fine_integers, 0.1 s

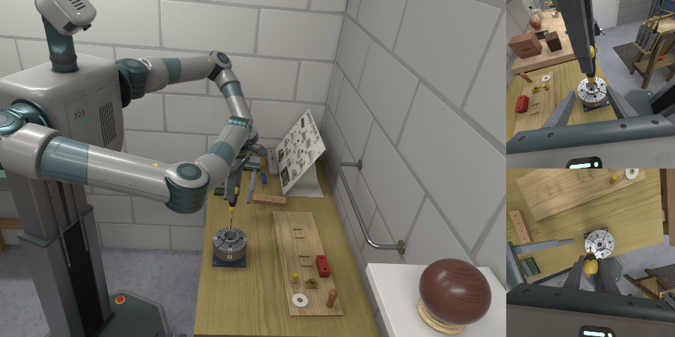R 473 223 251, -1 0 -100, -5 -100 0, 31. L 467 277 198, 17 -77 -61, -98 -22 0, 75. Camera 843 -751 1043, -25 80 -54, 93 35 8
47261,22300,25104,31392,-722,-84,3104,46719,27702,19764,18885,-15082,9231,7473

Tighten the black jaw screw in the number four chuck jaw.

47235,22167,25195,30637,-6689,21,2120,46741,27715,19752,18883,-15078,9230,7473
